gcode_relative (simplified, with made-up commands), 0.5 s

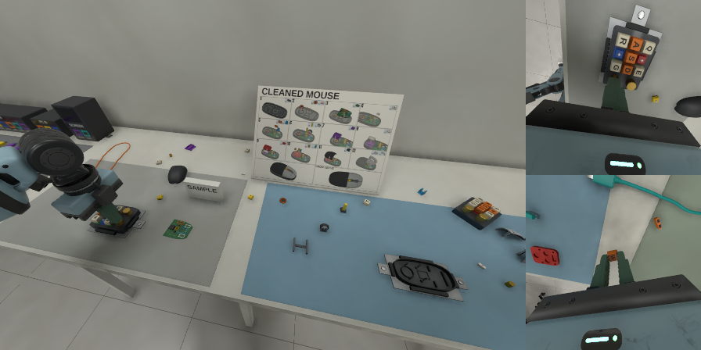R 285 -769 40, 2 0 -100, 31 -95 0, 16. L 492 380 49, 0 0 -100, 98 -18 0, 0. Base. Head 0 43. Camera 215 0 457, 73 0 -68, 0 -100 0

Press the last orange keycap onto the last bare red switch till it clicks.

T1 G91 G1 X39.6 Y97.9 Z48.7 A0.3 B0.3 C3.1 S14.0
T2 G91 G1 X-19.1 Y-29.9 Z34.6 A-0.1 B-0.1 C-25.5 S30.0
